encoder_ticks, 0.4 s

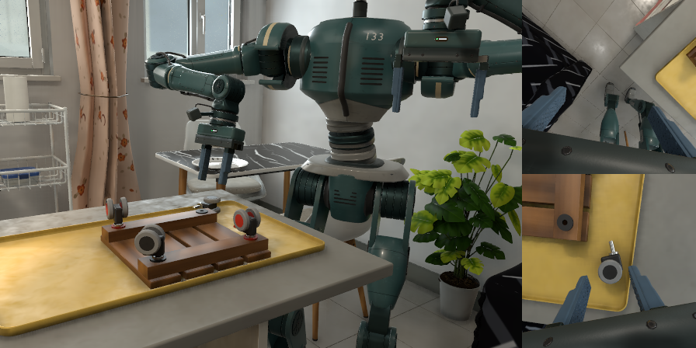R joints 69 67 -88 136 -123 82 -97, 352 -242 88, 25 -5 -97, -18 -98 0, 52. L joints 91 49 -70 103 -84 110 -125, 442 231 285, 0 0 -100, 0 -100 0, 110. Torso joints 440. Base. Camera 1244 280 332, -89 -40 -22, -41 91 3
2836,2807,1045,3600,647,2982,942,52,3089,2608,1251,3225,1094,3302,631,110,440,0,0,2048

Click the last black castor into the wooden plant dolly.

2818,2799,1034,3585,622,2968,943,52,3089,2608,1250,3224,1093,3302,631,110,440,0,0,2048
